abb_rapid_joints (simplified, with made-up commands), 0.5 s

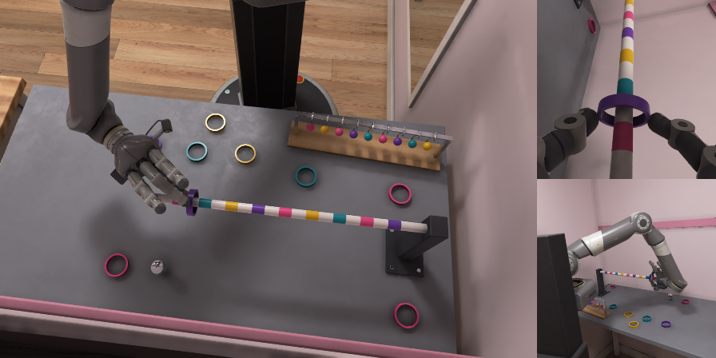R joints 58 63 0 93 -67 -102 68, 576 -308 1004, 78 60 -15, 24 -8 97, 51, tips 0 -41 176, 30 106 170, 0 33 178, -30 106 170. Torso joints 858. Base. Camera 881 -191 1784, -37 7 -92, 20 98 0
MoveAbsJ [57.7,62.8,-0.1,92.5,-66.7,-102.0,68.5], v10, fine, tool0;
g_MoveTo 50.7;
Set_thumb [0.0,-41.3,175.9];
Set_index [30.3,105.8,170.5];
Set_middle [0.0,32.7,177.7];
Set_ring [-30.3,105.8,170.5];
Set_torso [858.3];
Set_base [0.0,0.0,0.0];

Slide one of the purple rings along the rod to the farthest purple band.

MoveAbsJ [47.0,57.7,2.2,107.6,-58.6,-93.7,55.0], v300, fine, tool0;
g_MoveTo 36.0;
Set_thumb [0.0,-36.8,174.7];
Set_index [30.3,105.9,170.4];
Set_middle [0.0,27.5,176.5];
Set_ring [-30.3,105.9,170.4];
Set_torso [856.5];
